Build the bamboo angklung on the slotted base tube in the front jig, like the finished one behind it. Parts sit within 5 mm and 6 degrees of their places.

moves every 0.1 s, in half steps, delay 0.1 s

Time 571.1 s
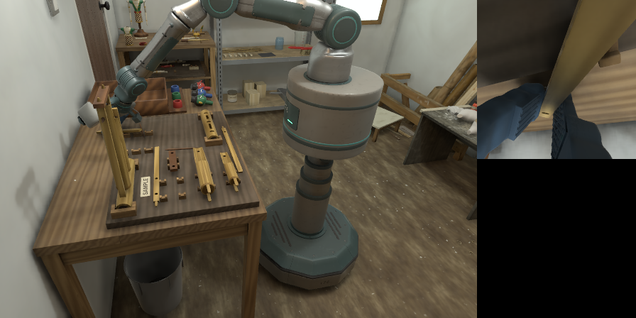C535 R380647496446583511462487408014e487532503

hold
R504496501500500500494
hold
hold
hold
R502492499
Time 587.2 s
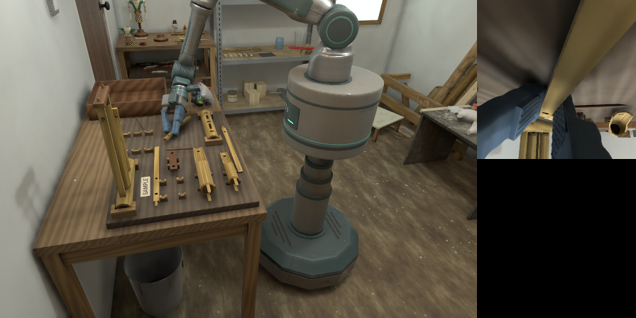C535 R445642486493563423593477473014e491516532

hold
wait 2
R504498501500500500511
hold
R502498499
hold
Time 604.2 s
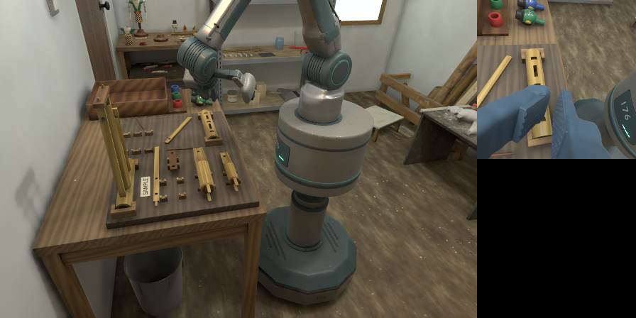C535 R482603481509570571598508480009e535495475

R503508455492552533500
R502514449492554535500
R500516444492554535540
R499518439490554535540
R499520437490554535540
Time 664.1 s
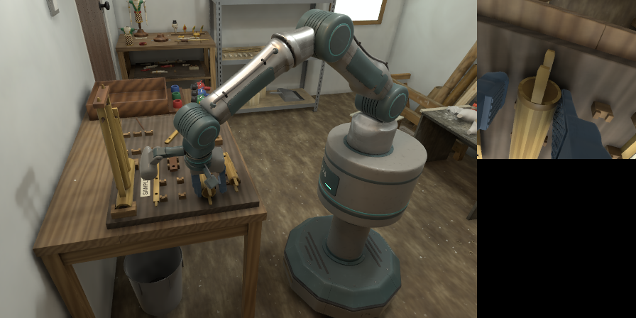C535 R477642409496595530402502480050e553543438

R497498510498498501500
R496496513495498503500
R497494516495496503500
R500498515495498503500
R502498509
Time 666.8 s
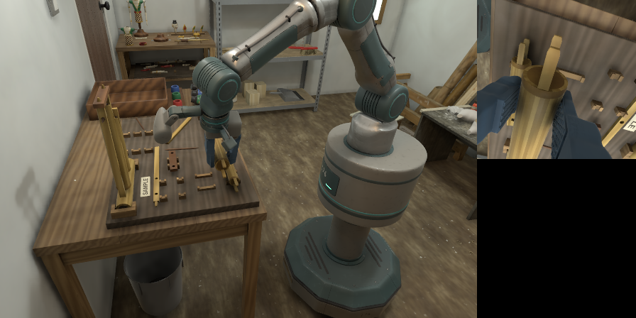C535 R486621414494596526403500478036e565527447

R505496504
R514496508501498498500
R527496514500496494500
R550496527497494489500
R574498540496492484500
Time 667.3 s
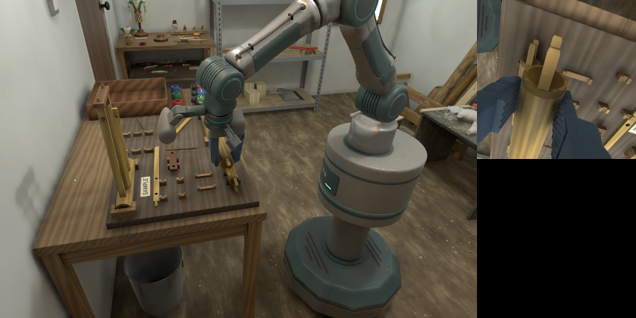C535 R492621416497597526403504475036e568524449

R593502554497490482500
R600508564498488479500
R602516573496488478500
R599522576496486478500
R596528580494484477500
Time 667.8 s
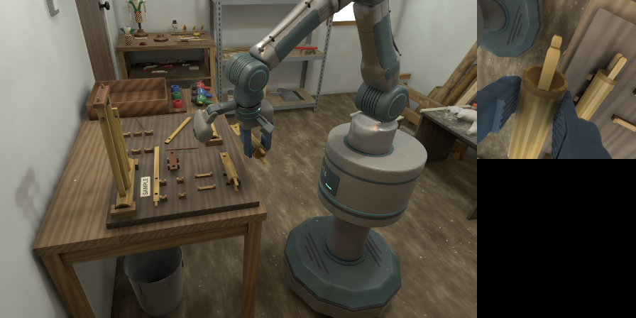C535 R514624431509597523408517466036e578515458

R591532581493480479500
R586536583493476481500
R582540584492472483500
R575546586492466483500
R571552587492460483500
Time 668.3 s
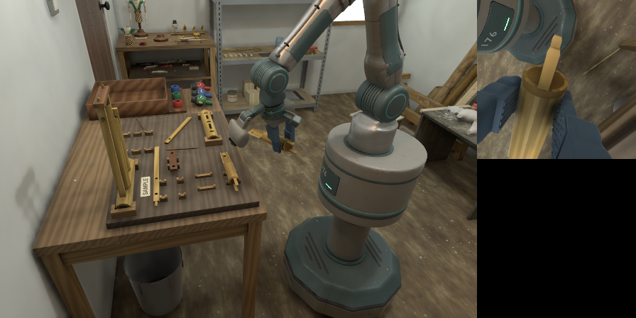C535 R538635454522596519424529442036e588508470

R564556587492456483500
R560560588492454485500
R550564587492452483500
R542566585494448484500
R530572582497448482500
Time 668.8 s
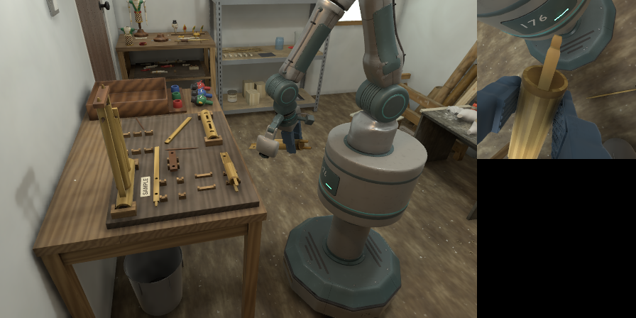C535 R552650475527594521455532417036e585509474

R522576581497448482500
R511582578497450480500
R503588576499450481500
R494596571499450481500
R487600567497452480500
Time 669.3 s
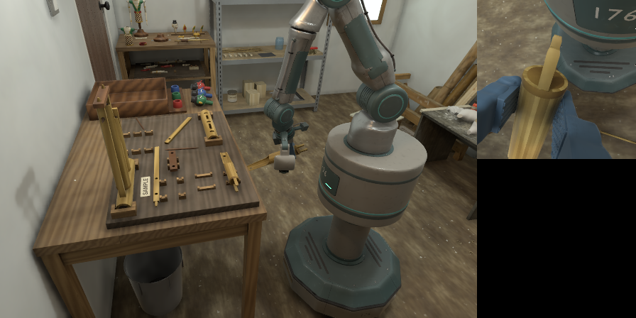C535 R556671495532590531503532405036e563520477

R482604563495456482500
R478606560492458485500
R478608556491458489500
R474608553488460490500
R469608549488462492500
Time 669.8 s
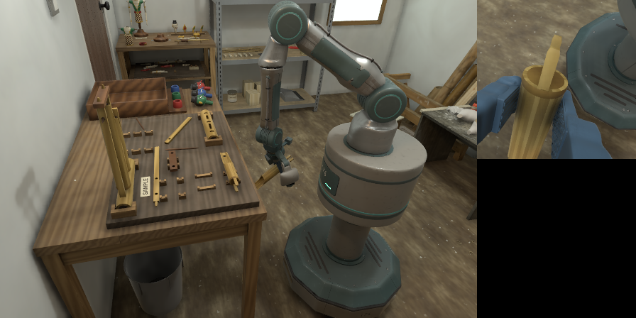C535 R551702512532587537546519414036e534551488

R467610549488464492500
R466610546487464494500
R462610545486464498500
R459608542487466501500
R457610540487466501500
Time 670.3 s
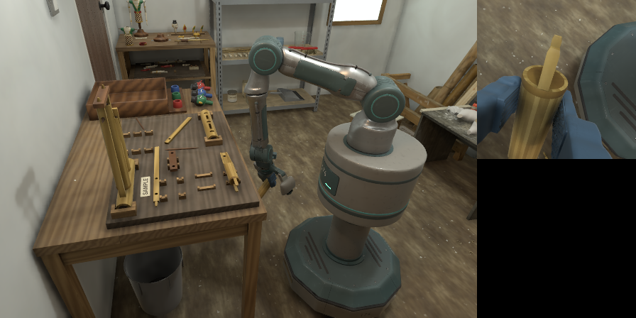C535 R544728523527590534570506429036e525573499

R453610539487466501500
R452610536487466501500
R451610532489466503500
R450610529489466503500
R449610525491466504500
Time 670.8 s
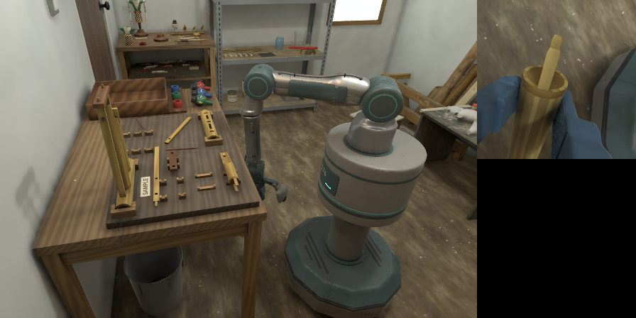C535 R533757532519593530588497453036e523599511

R450612523493466504500
R450612521494464507500
R451610517494464507500
R459602513498466506500
R466590509501470504500
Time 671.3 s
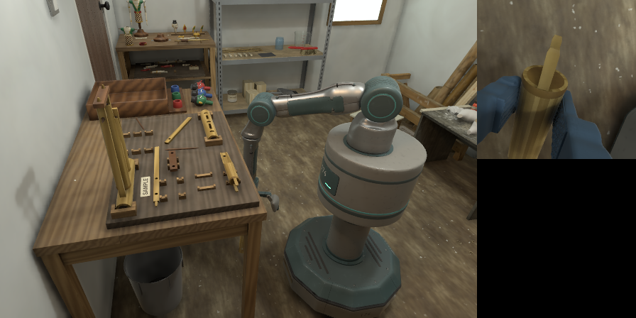C535 R522787537508596527598496483036e527628515

R473568507503478505500
R480546505503484505500
R487528502503490505500
R494516500501494502500
hold
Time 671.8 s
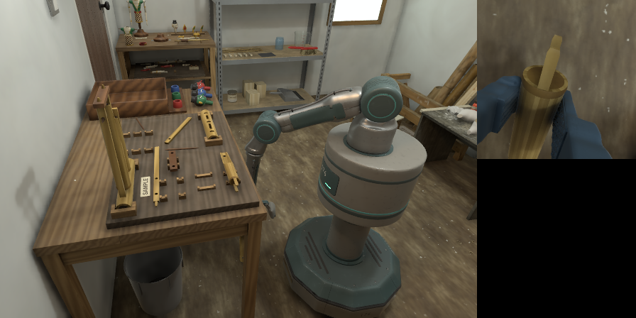C535 R517802538501596529600499500036e534647513

R498498499
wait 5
R501496498
hold
hold
hold
R500502494
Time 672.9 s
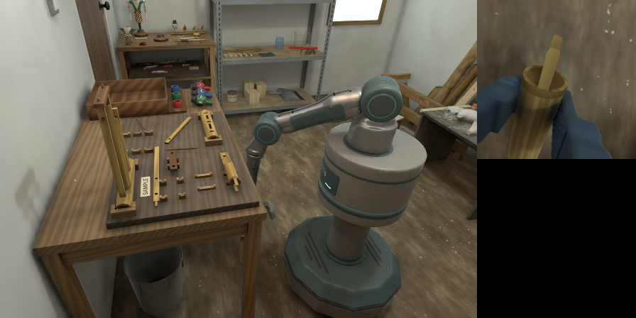C535 R517802538501596529600499500036e534647513

R501508488
R502514478
R504518472499498502500
R502520471
R501520473
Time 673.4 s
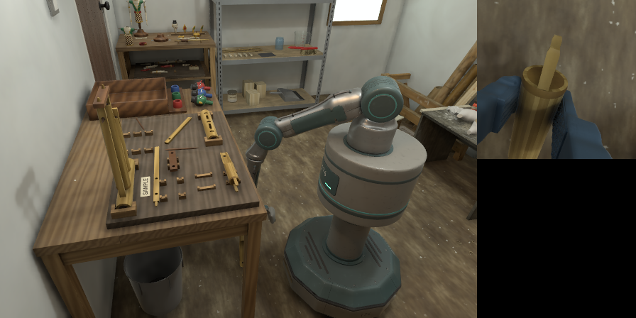C535 R517806533501596529600499500036e534651510

R502518478
R501514488
R502508494
R501504498
hold
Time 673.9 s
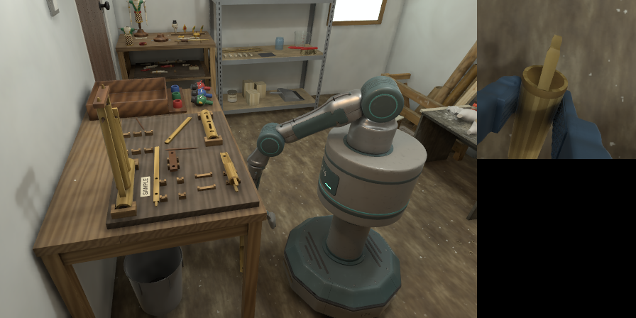C535 R517811530500596529600499501036e536656506

hold
R500496500
hold
hold
R501498498
R501498496
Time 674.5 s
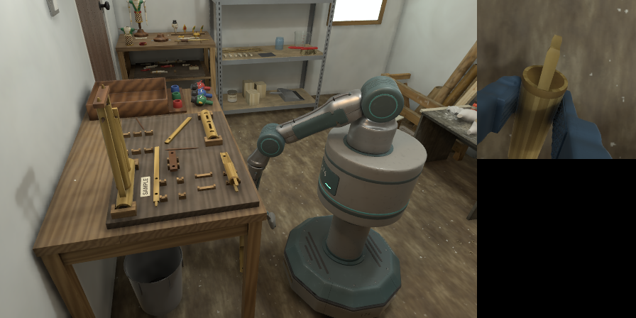C535 R517811530500596529600499501036e537656506

R502500494
hold
hold
hold
R501498496
R502498492
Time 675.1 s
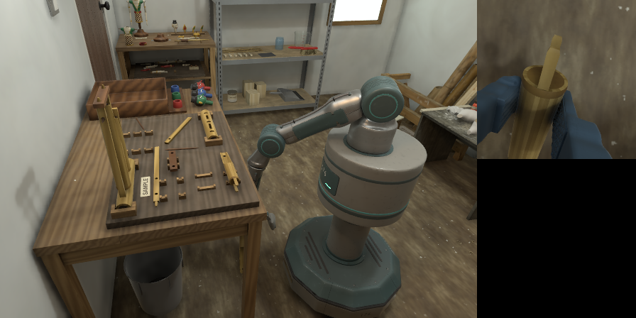C535 R517811529500596529600499501036e537657505

R501498490
R501496490
R501496488
R501496488
R501496488
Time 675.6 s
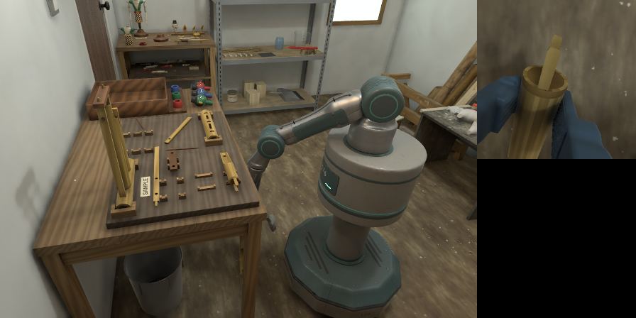C535 R517811526500596529600499501036e536657503

R501496488
R501498488
R500498492
hold
R501496498
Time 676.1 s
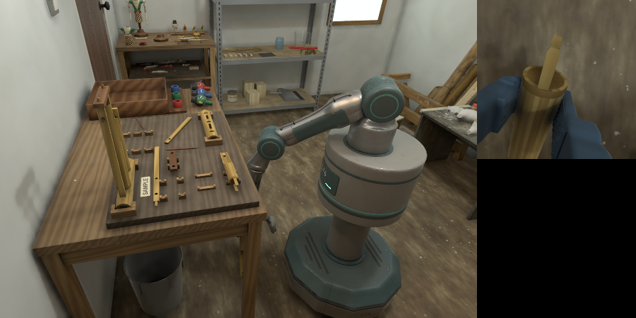C535 R517811524500596529600499501036e536657501

hold
hold
hold
R503496497
R502496494
R500496494
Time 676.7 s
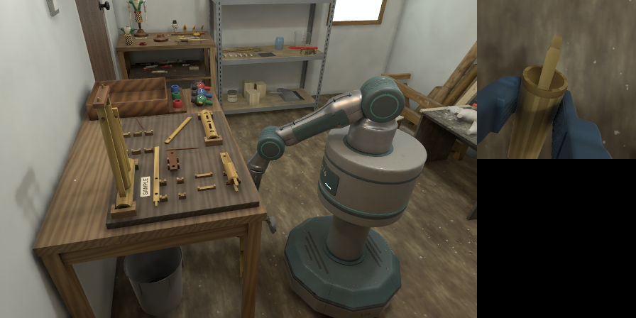C535 R517811523500596529600499501036e536657500

R500496494
hold
hold
hold
R502494499500502500500
R503488497
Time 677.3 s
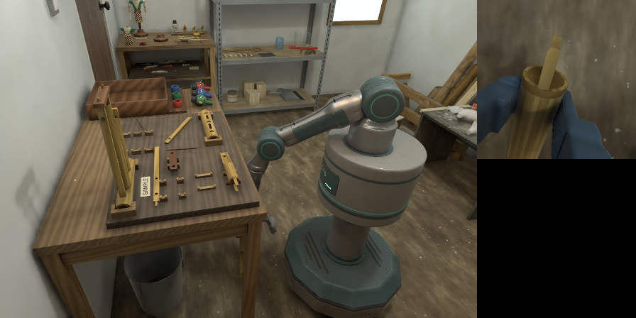C535 R517811522500596529600499501036e536656500

R502484494501502498500
R502480494
R502478494
R502478494
R501478496
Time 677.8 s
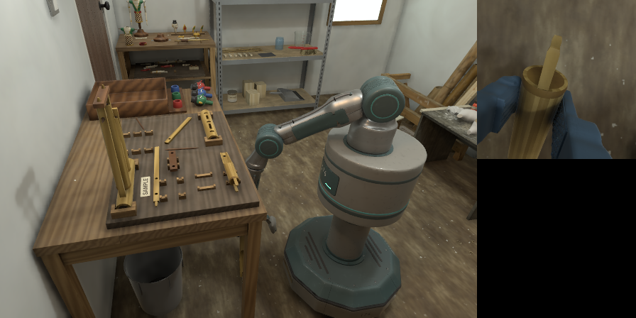C535 R517808521502596530600498499036e533653499

R501478496
R503478497
R501478496
R501482498
R502486499
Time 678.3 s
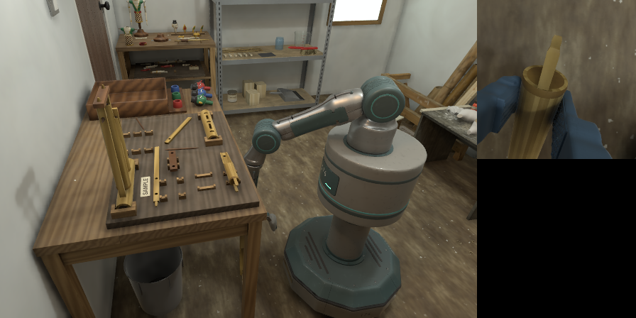C535 R517803520502596529600498499036e530647499

hold
hold
hold
R501494498
R501488498
